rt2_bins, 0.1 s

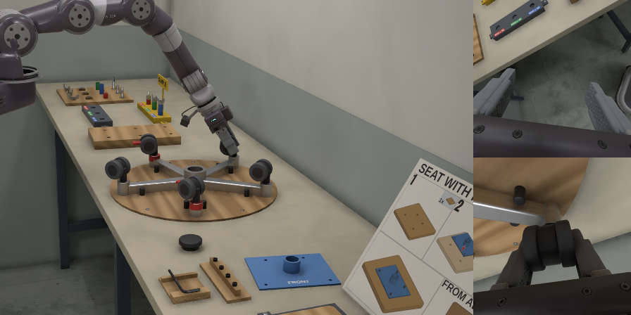R 493 -593 930, 19 -49 -85, 93 37 -1, 51. L 435 249 1070, 47 -50 -73, -88 -22 -41, 94. Base. Camera -1291 -1336 1549, 88 36 -32, 39 -92 4

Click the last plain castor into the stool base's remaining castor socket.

0 127 128 126 128 128 128 144 127 128 128 128 128 128 0 128 128 128
